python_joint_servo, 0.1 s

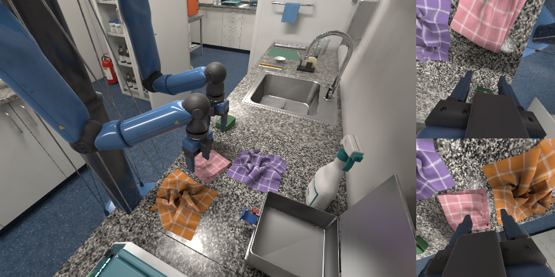R joints -29 6 104 0 -111 47, 417 -28 77, -1 0 -100, -31 -95 0, 66. L joints -9 -3 117 0 -113 -86, 408 164 91, 4 -1 -100, -100 8 -4, 60. Torso joints 815. Base. Camera 614 -431 580, -28 70 -66, 93 38 1
right.servo_j([-0.506, 0.109, 1.823, 0.002, -1.937, 0.827])
right.gripper.move(0.066)
left.servo_j([-0.154, -0.049, 2.051, 0.003, -1.965, -1.494])
left.gripper.move(0.060)
torso.move(0.815)
base.move(0.000, 0.000, 0.000)

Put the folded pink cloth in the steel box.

right.servo_j([-0.503, 0.099, 1.809, 0.011, -1.896, 0.836])
right.gripper.move(0.056)
